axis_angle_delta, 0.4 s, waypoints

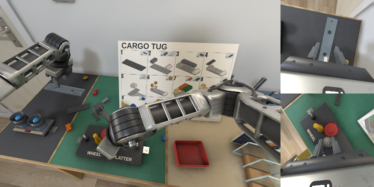R 293 76 840, 22 33 -92, 83 -56 0, 27. L 599 325 866, 13 39 -91, 95 -31 0, 48. Base. Camera 119 -8 1263, 67 -7 -74, -10 -100 0

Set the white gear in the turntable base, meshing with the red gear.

right position: 0.9 -2.7 3.1; rotation: 0.00 0.01 -1.00 4.0; gripper: 3.6
left position: 0.0 0.0 0.0
base: 0.0 0.0 0.0
